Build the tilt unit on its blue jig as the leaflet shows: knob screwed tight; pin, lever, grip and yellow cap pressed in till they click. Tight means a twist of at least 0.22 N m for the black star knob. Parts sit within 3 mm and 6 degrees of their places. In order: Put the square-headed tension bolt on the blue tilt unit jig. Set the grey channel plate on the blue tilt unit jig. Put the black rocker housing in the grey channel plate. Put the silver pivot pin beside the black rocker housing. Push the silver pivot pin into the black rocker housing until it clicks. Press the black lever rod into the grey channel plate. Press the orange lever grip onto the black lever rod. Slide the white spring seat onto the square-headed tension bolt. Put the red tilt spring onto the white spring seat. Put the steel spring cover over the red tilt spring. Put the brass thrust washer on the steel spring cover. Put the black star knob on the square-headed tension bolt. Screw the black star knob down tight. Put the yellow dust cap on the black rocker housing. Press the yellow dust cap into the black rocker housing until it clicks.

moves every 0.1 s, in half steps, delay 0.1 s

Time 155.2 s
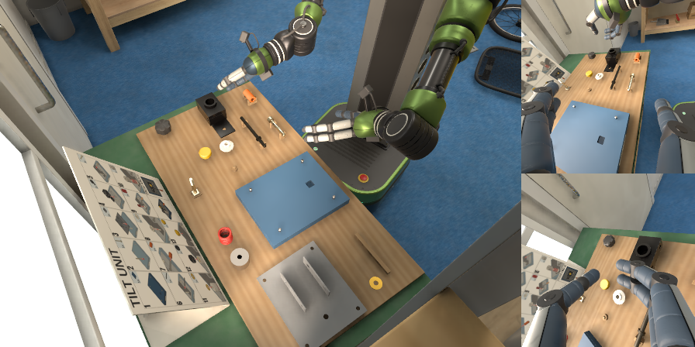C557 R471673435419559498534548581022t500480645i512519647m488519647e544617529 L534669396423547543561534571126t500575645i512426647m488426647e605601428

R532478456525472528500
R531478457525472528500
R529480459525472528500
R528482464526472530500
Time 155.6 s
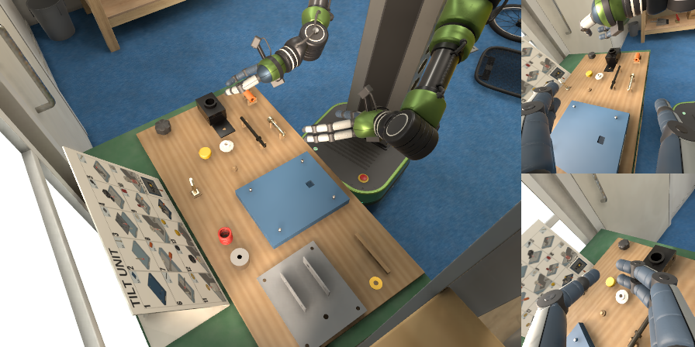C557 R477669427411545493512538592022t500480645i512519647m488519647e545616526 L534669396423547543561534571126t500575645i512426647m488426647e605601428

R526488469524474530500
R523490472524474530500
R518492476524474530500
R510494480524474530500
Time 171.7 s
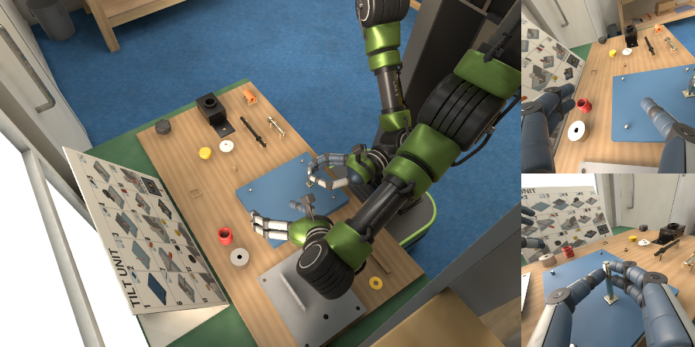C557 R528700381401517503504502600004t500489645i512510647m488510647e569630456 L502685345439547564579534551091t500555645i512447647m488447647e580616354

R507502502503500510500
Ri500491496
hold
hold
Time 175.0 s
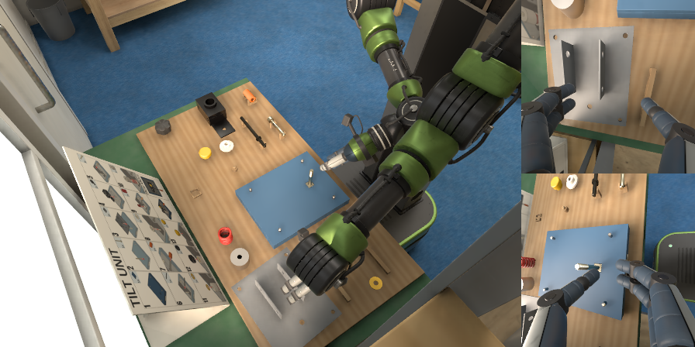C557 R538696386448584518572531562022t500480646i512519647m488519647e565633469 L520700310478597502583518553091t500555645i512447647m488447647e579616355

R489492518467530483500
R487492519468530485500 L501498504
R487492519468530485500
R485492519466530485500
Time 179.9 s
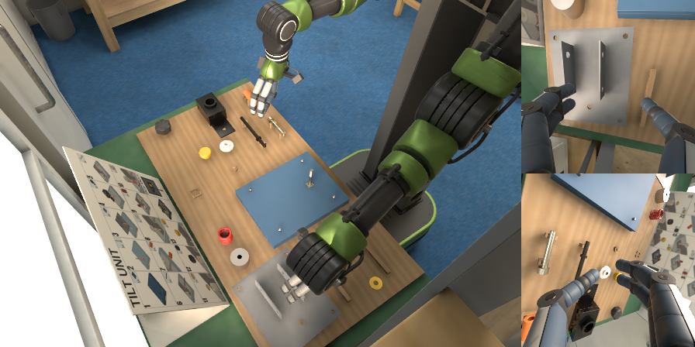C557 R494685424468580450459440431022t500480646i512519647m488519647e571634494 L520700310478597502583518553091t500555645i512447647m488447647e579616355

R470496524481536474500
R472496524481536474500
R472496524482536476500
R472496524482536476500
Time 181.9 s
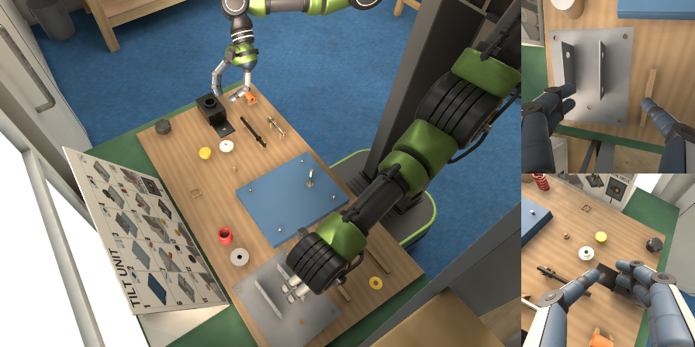C557 R469686441455575451414480548022t500480646i512519647m488519647e565635487 L520700310478597502583518553091t500555645i512447647m488447647e579616355

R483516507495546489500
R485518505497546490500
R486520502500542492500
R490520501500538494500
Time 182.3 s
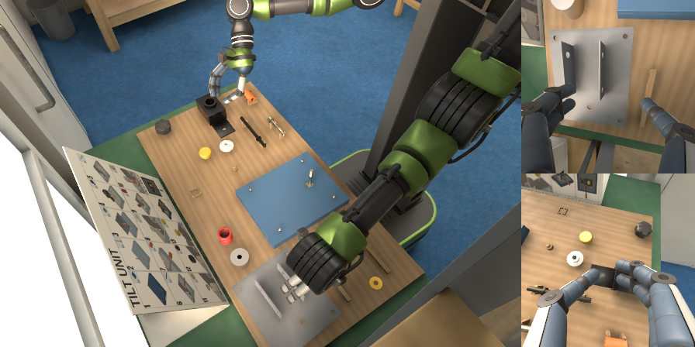C557 R465689442448577462430487570022t500480646i512519647m488519647e567635487 L520700310478597502583518553091t500555645i512447647m488447647e579616355

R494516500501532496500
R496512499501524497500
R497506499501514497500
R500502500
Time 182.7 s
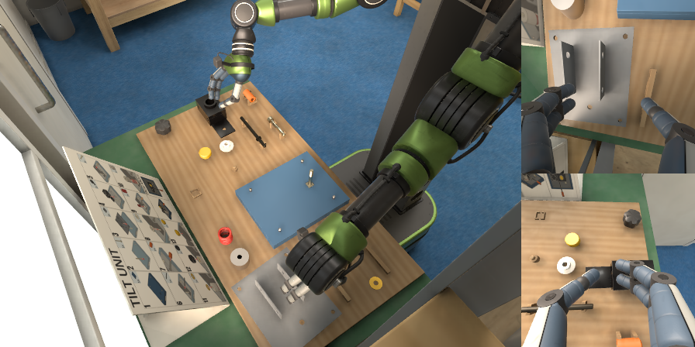C557 R463692442445579474445489583022t500480646i512519647m488519647e569634488 L520700310478597502583518553091t500555645i512447647m488447647e579616355

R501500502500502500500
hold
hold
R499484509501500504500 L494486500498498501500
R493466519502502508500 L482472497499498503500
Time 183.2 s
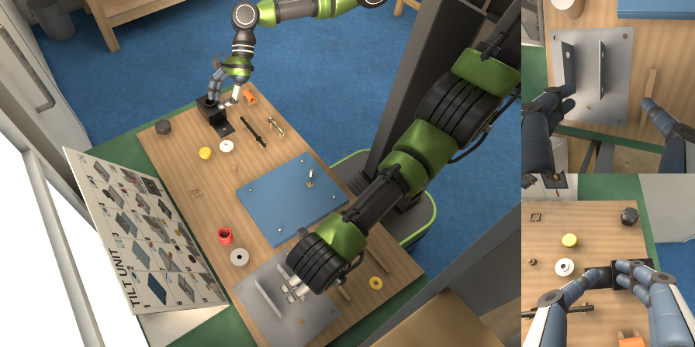C557 R463693442444579476447489584022t500480646i512519647m488519647e569634488 L520700310478597502583518553091t500555645i512447647m488447647e579616355

R485440532502502512500 L467452494497496505500
R478422543502502514500 L455436489497494505500
R473414548503502516500 L449432491497494505500
R473418546502502514500 L448436489497494505500
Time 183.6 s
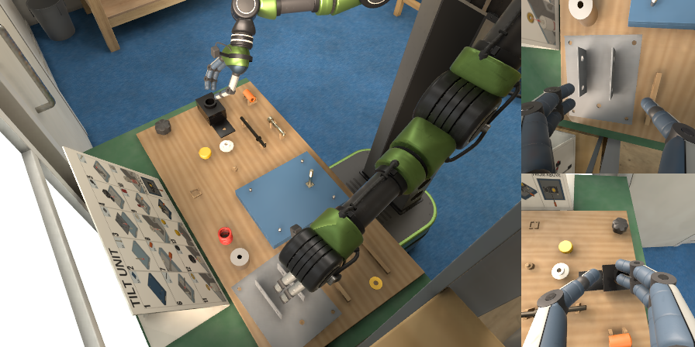C557 R461684446440576477449485585022t500480646i512519647m488519647e571634488 L515693309476597500581520554091t500555645i512447647m488447647e577615355

R476442537502502514500 L460454494497494505500
R481466525504502511500 L471472494
R488486514 L485488498499498503500
hold
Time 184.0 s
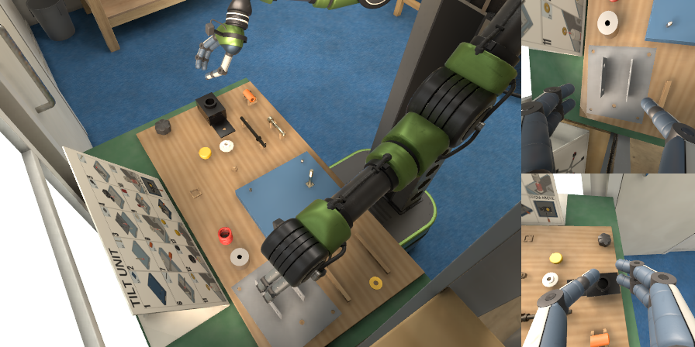C557 R456673453433571479451480585022t500480646i512519647m488519647e571634487 L507685307473596498579523557091t500555645i512447647m488447647e573612353

hold
hold
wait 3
R504500499
hold
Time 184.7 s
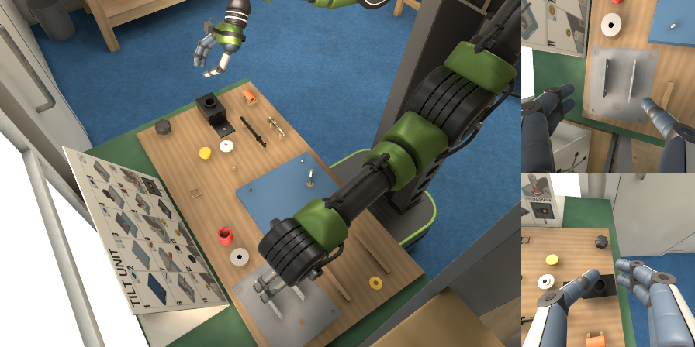C557 R455673454432571479452478585022t500480646i512519647m488519647e570634487 L506684307473596498579524557091t500555645i512447647m488447647e573611353

hold
hold
L503500501
R501508502e498510501 L503508501e497506499
R501524502e498526501 L503524501e497524499
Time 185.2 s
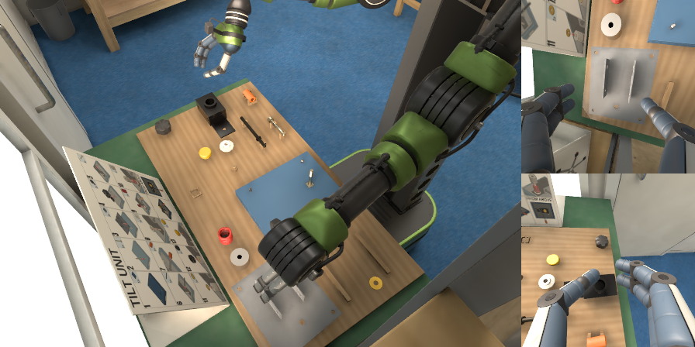C557 R455673454432571479452478585022t500480646i512519647m488519647e571634487 L506685307473596498579524557091t500555645i512447647m488447647e573611353

R501544502e498542501 L503542501e497540499
R500556500e498550501 L501556502e497546497
R500560500e498552501 L500560500e495546497
R503558501e498552501 L500556500e497548497
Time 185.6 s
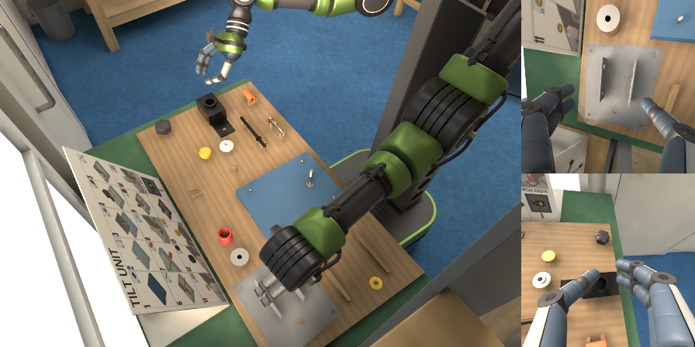C557 R455681454432571479452478585022t500480646i512519647m488519647e570640487 L506692307473596497579524557091t500555645i512447647m488447647e573617353

R503550501e500552500 L503550501e499552498
R503536501e498550501 L503536501e501552502
hold
hold
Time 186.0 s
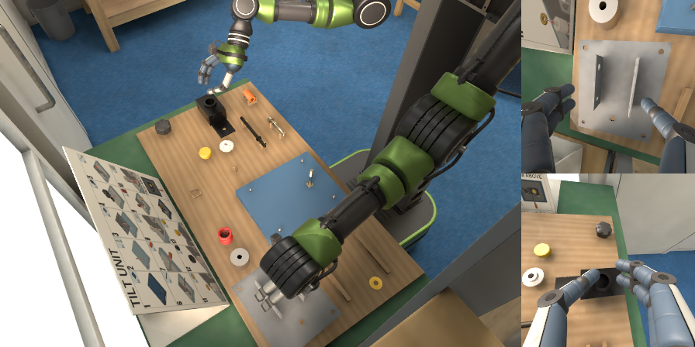C557 R455689454432571479452478585022t500480646i512519647m488519647e571649487 L506701307473596497579524557091t500555645i512447647m488447647e573626353

hold
hold
Rt500495500i500505500m500506500 L503516501500498500500
Rt500487500i500514500m500514500 L503532501
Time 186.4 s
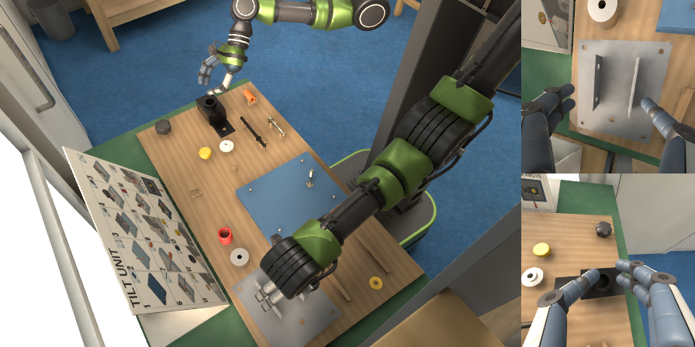C557 R455689454432571479452478585022t500480646i512519647m488519647e570651487 L506701307473596497579524557091t500555645i512447647m488447647e573628353

Rt500479500i500521500m500521500 L503544501
Rt500475500i500526500m500525500 L503546501
Rt500480499i500520499m500520499 L503540503
L501528502
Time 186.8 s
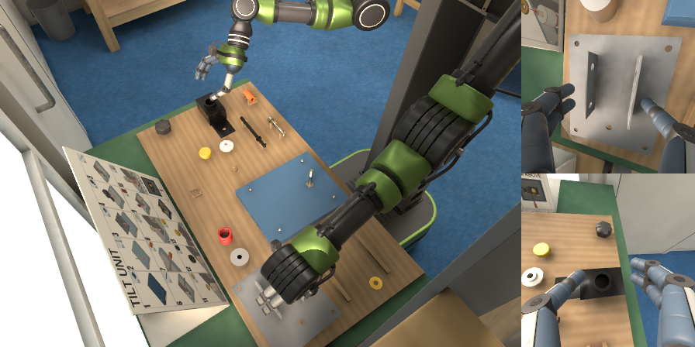C557 R455689454432571479452478585070t500455646i512543648m488542647e570651487 L506709307473596497578523558091t500555645i512447647m488447647e571626352

L501514502
hold
Ri500501500m500501500 L503506503499500503500
hold
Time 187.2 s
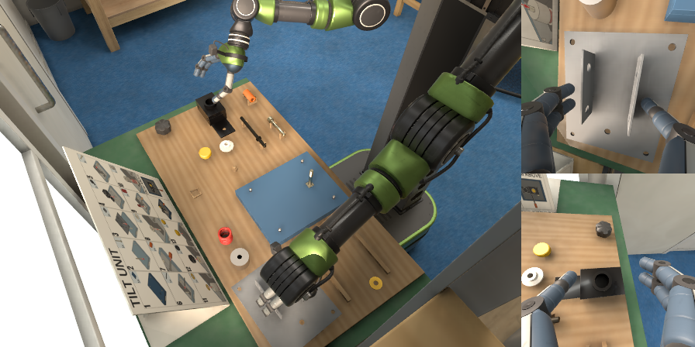C557 R455689454432571479452479585085t500448645i512550646m488550646e570651487 L506711307473596498578523558091t500555645i512447647m488447647e570624350

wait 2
Rt500497500i500503500m500503500 Lt500495501i500503500m500503500
Rt500488500i500512500m500512500 Lt500494501i500504500m500504500
Li500504500m500504500
Rt500492500 L500506500t500495500i500504500m500504500
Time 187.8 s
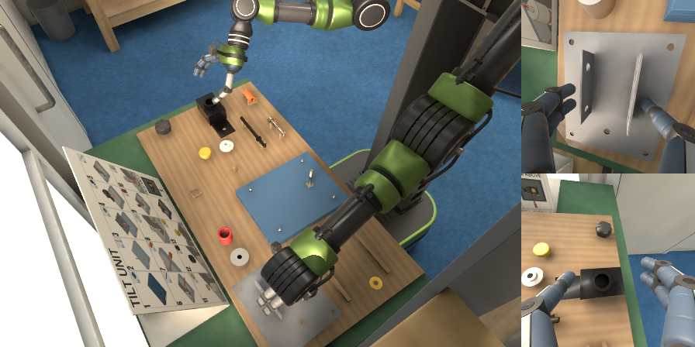C557 R455689454432571479452479585094t500444645i512555647m488555647e570651487 L506711307473596498578523558088t500553645i512449647m488449647e570625351

L499506498497502503500t500495500i500504500m500504500
Lt500495500i500504500m500504500
Lt500494501i500504500m500504500
L500504500t500494501i500505500m500505500
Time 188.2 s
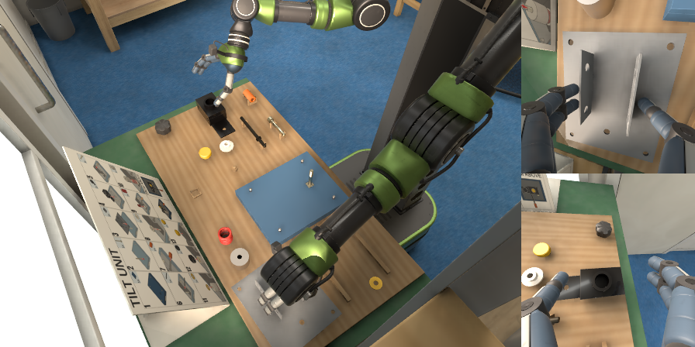C557 R455689454432571479452479585109t500436645i512562647m488562646e570651487 L506711307474596498579523557080t500550645i512453647m488453647e570625351

hold
Lt500495500i500505500m500505500
Lt500495500i500500499m500505500
Lt500495500i500499500m500505500
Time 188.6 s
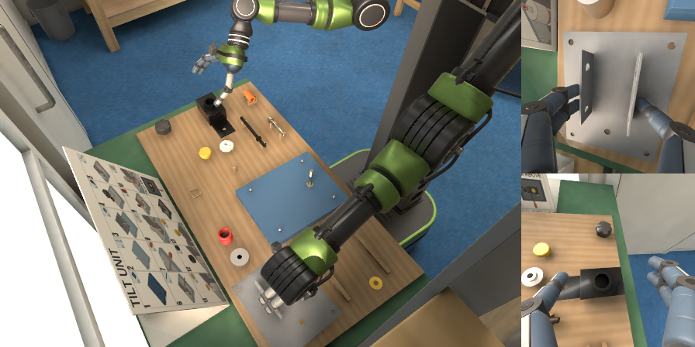C557 R455689454432571479452479585110t500436645i512562647m488562646e570651487 L506711307473596497579523557072t500546645i512457647m488458647e570625351

L503502501501498502500t500495500i500499500m500499500
Lt500495500i500504500m500504499
Lt500484498i500513499m500513498
L501500502t500474495i500522497m500522496
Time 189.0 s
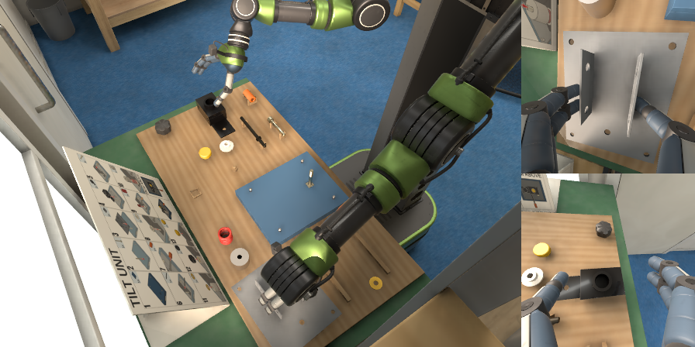C557 R455689454432571479452478585110t500436645i512562647m488562646e570651487 L506711307473596498579524557068t500543645i512457647m488459647e570625351

L501492502t500471493i500523496m500524495
L503482501t500470493i500524496m500526495
hold
L501482502
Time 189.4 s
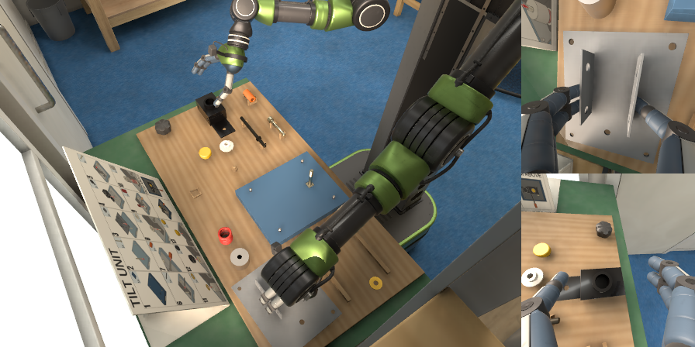C557 R455689453432571479452478585110t500436645i512562647m488562646e570651487 L506711307473596498578523557064t500541645i512460647m488461646e571626351

hold
hold
hold
L503486501
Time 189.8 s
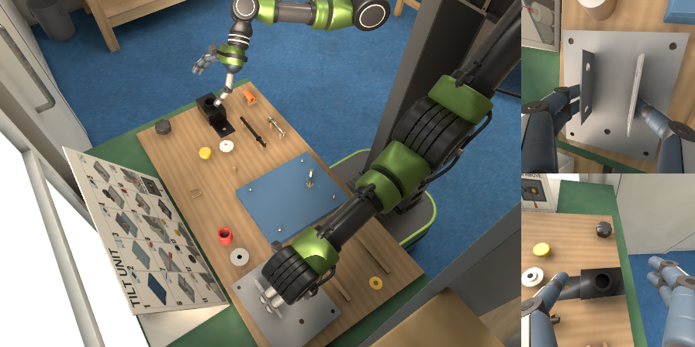C557 R455689453432571479452478585110t500436645i512562647m488562646e571651487 L506710307472596497578524558064t500541645i512460647m488461646e571626352

R501490502e498490501 L503478501e503492501
R503474501e498476501 L504464501e500476500
R503456503e498460501 L503448501e500460500
R503442503e497452499 L503434501e501454502
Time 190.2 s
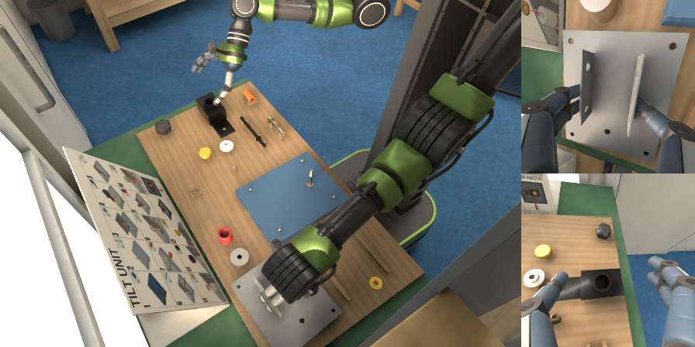C557 R455687453432571480452478585110t500436645i512562647m488562646e570650487 L506707307472596497578524558064t500541645i512460647m488461646e572626352

R503440503e496450499 L503432503e501452502
R501442502e496450499 L503436503e500450500
R501448502e496450499 L503444501e497448499
R501452502e496450499 L503446501e497448499
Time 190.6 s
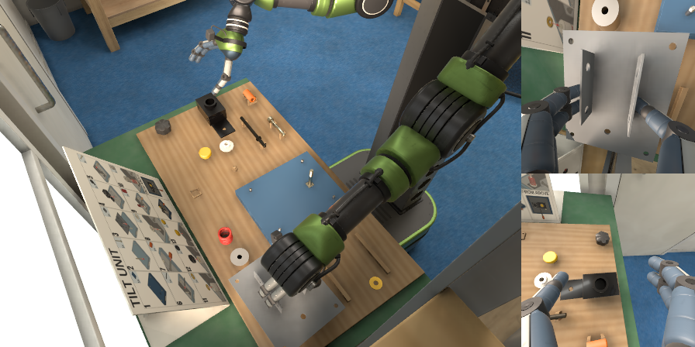C557 R455677453432571479452478585110t500436645i512562647m488562646e571641487 L506696307472596497578524558064t500541645i512460647m488461646e572618353

R503452501e498450501 L503446501e497448499
R503452501e498450501 L503446501e497448499
R503462503e498450501 L503456503e494444495
Re498466501 L503472503e492456494
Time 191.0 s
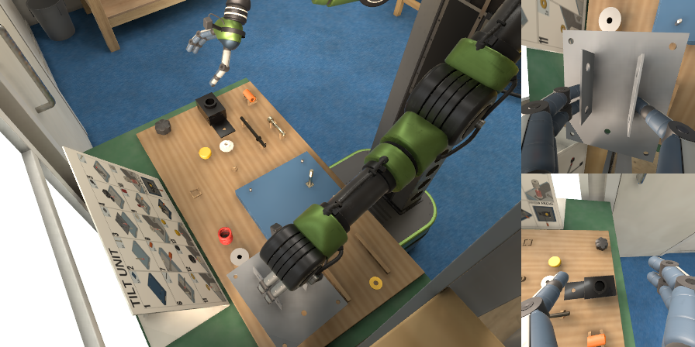C557 R455668453432571480452478585110t500436645i512562647m488562646e570633487 L506688307472596497578524558064t500541645i512460647m488461646e572609352

hold
hold
hold
hold
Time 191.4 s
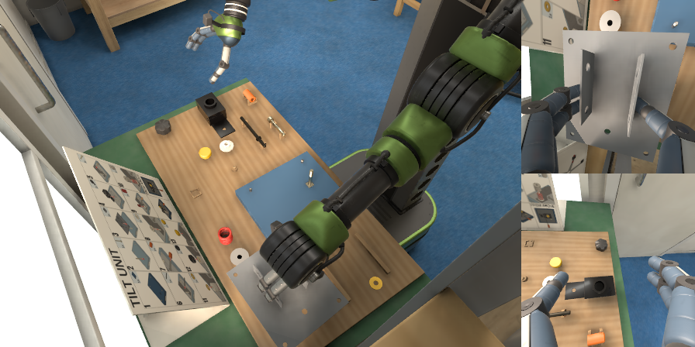C557 R455667454432571479452478585110t500436645i512562647m488562646e571628487 L506687307472596497578524558064t500541645i512460647m488461646e572604352

L503490501
L503490503498498501500
L504490505498492501500
L504492511500484500500
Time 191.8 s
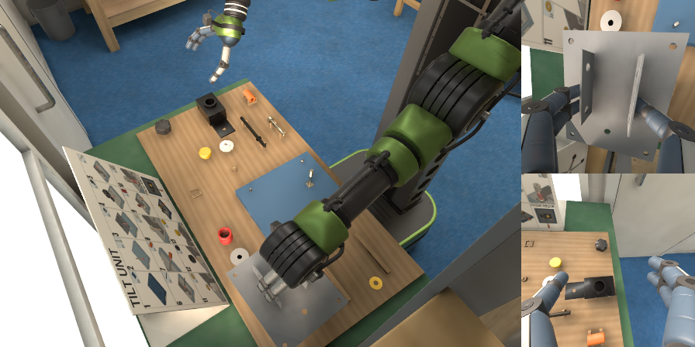C557 R455667453432571479452478585110t500436645i512562647m488562646e571628487 L506687307472596497578524558064t500541645i512460647m488461646e572604352

L503492522500472500500
L505490536500464500500
L506488553500458500500
L510486566500456500500
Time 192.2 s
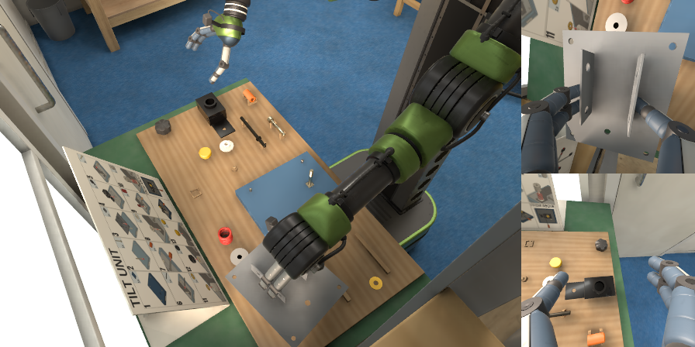C557 R455667453432571480452478585110t500436645i512562647m488562646e571628487 L506687311474596492567524570064t500541645i512460647m488461646e574608355

L511486576500454500500
L511486582501454502500
L510486587501452502500
L509486589501454502500
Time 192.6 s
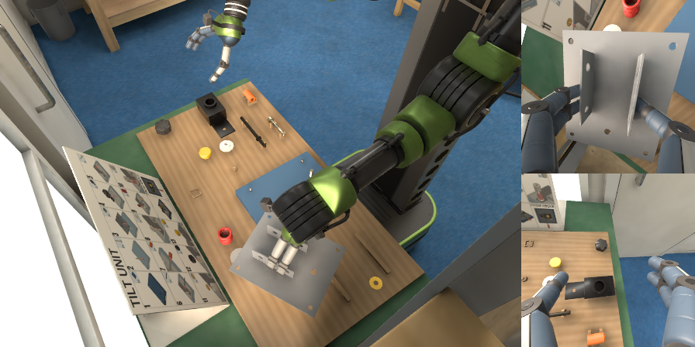C557 R455667454432571479452478585110t500436645i512562647m488562646e571628487 L508685323477596485545524586064t500541645i512460647m488461646e582616365

L510486591500454500500
L510488593500454500500
L510488593500454500500
L510488593501454502500
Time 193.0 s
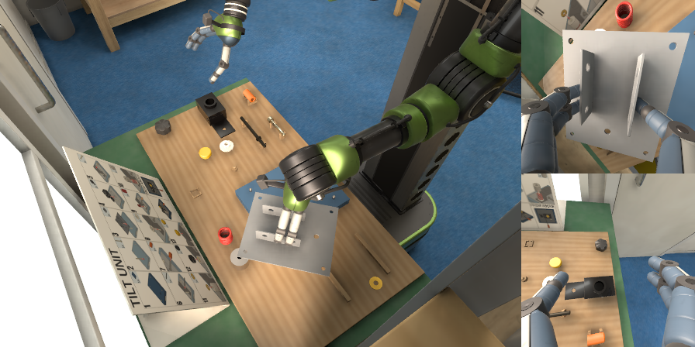C557 R455667454432571479452478585110t500436645i512562647m488562646e571628487 L509684339482596479519525595063t500541645i512460647m488461646e590622375

L510490591501454502500
L510492591503454501500
L510492587502452499500
L509494583502452499500
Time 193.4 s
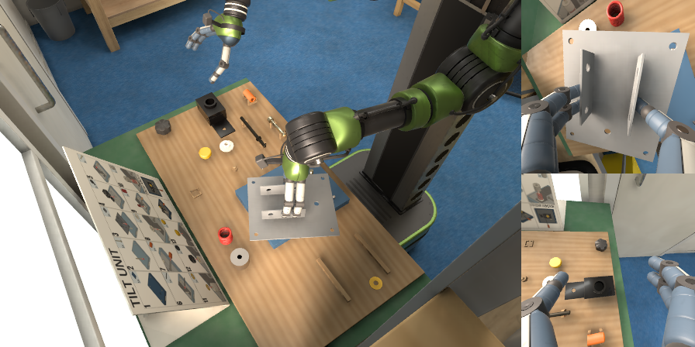C557 R455667454432571479452478585110t500436645i512562647m488562646e570628487 L510684355488596475491525597063t500541645i512460647m488461646e598626383

L509496577500454500500
L509500568501454502500
L505504557501458502500
L506508544501460502500
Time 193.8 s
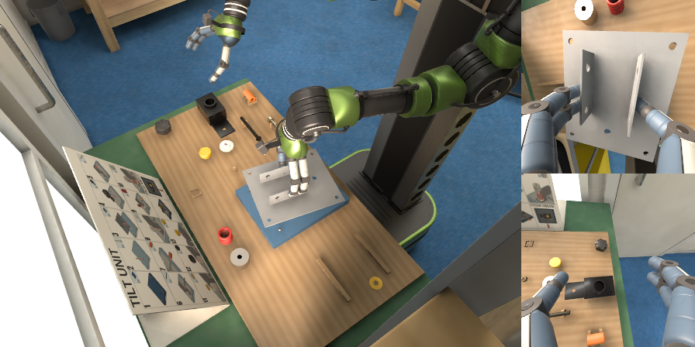C557 R455667454432571479452479585110t500436645i512562647m488562646e570628487 L511684367496596472464524590063t500541645i512460647m488461647e603627388

L502508527500470500500
L503506516500478500500
L504502505
hold
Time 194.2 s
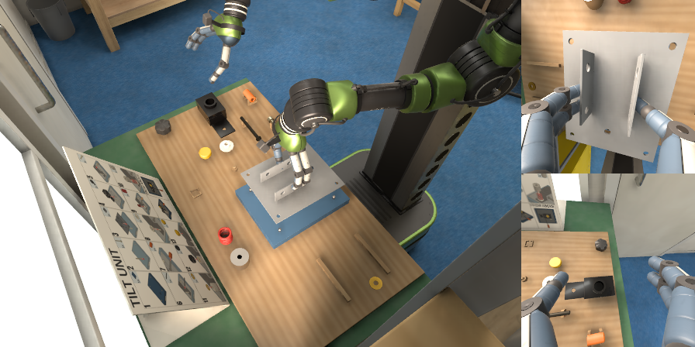C557 R455667454432571479452479585110t500436645i512562647m488562646e570628487 L511687372501596472449525582063t500541645i512460647m488461646e605627390

hold
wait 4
L502494499
hold
hold
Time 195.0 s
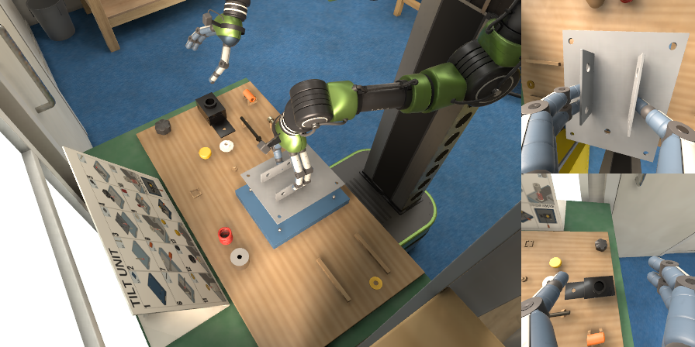C557 R455667454432571479452479585110t500436645i512562647m488562646e570628487 L512687372501596472448524582063t500541645i512460647m488461647e605628390

hold
L504494501504500501500
L504498501506500500500
L504502501
L504504499
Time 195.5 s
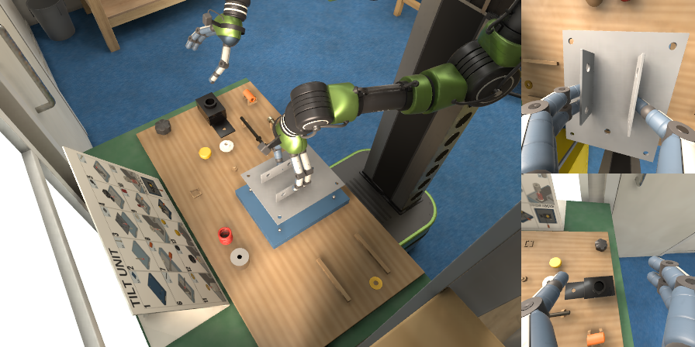C557 R455667454432571479452479585110t500436645i512562647m488562646e570628487 L512688372501597474448522582063t500541645i512460647m488461646e605628390

L503504501
L503502501
hold
L503496501
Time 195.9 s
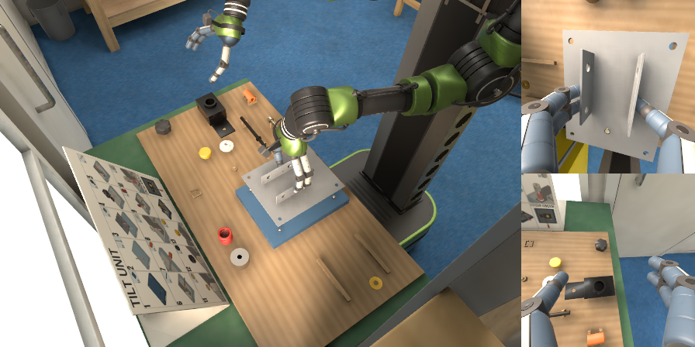C557 R455667454432571479452479585110t500436645i512562647m488562646e570628487 L512689372501597475448522582063t500541645i512460647m488461647e605628390

hold
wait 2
L503510501
L503528501
L503544501
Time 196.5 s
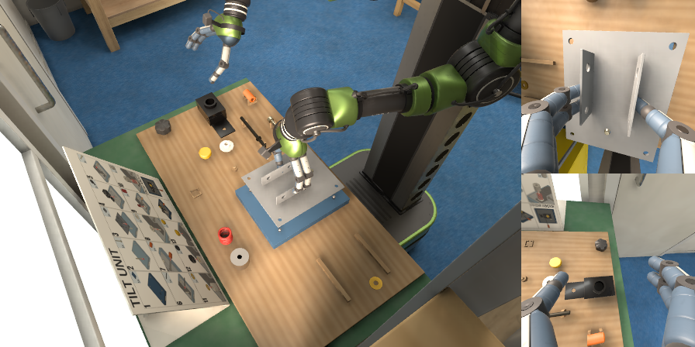C557 R455667454432571479452479585110t500436645i512562647m488562646e570628487 L512691372501597475448522582063t500541645i512460647m488461647e605628390

L502550499
L502542499
L503530501
L501516502
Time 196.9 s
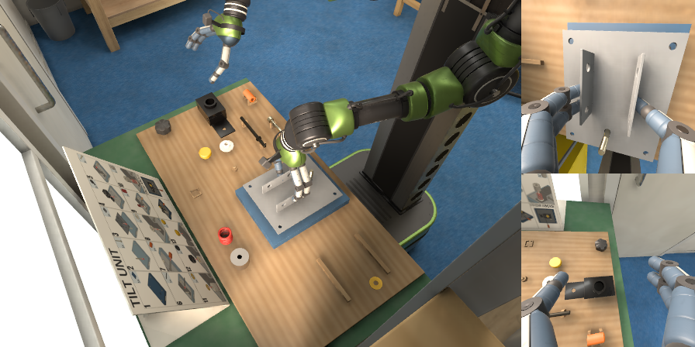C557 R455667454432571479452479585110t500436645i512562647m488562646e570628487 L512700371501597475448522582063t500541645i512460647m488461647e604627389

L501510502
L503508501
L503508501
L503506501
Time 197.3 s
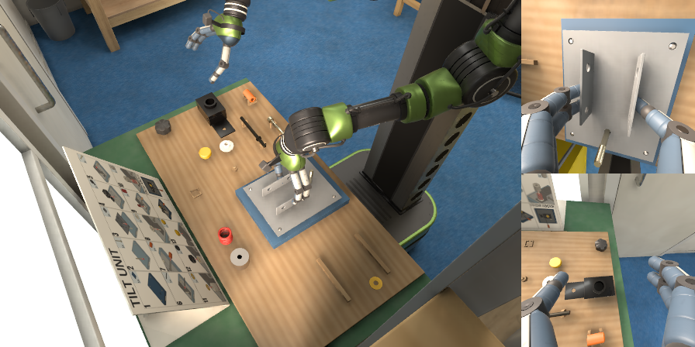C557 R455667454432571479452479585110t500436645i512562647m488562646e570628487 L512704372501597475448522582063t500541645i512460647m488461647e603627389

L503504501
L503502501
hold
hold
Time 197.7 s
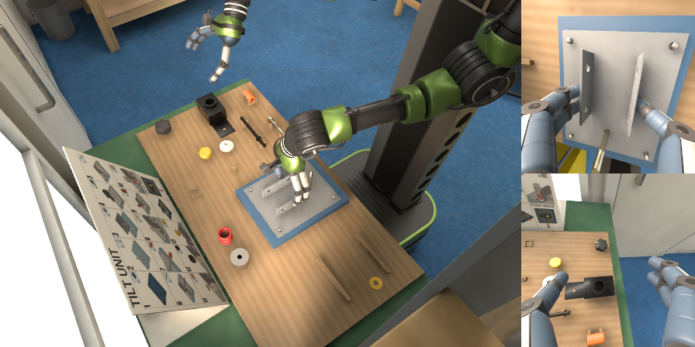C557 R455667454432571479452479585110t500436645i512562647m488562646e570628487 L512705372501597475448522582063t500541645i512460647m488461646e603627389

hold
R502518499499500496500 L503500501t500485498i500512498m500513498
R502544499499498490500 Lt500501500i500501500m500501500
R500580500497498484500 Lt500501500i500499500m500499500
R500608500498498482500 L503496501t500502500i500498500m500498500
